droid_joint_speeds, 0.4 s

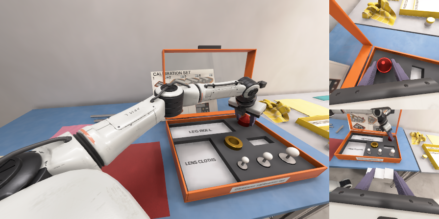R joints 55 76 -21 127 103 -76 2, 432 -220 184, 49 54 -68, 74 -67 0, 67. L joints 95 9 -94 41 82 -58 23, 773 98 57, 58 -12 -81, -21 -98 -1, 53. Torso joints 243. Base. Head 45 30. Camera 135 64 397, 61 61 -50, 71 -71 0

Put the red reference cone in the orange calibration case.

[0.00, 0.00, 0.00, 0.00, 0.00, 0.00, 0.00, 0.56, -0.02, 0.00, 0.00, 0.00, -0.01, 0.01, 0.01, 0.66, 0.000, 0.000, 0.000, 0.000, 0.00, 0.00]
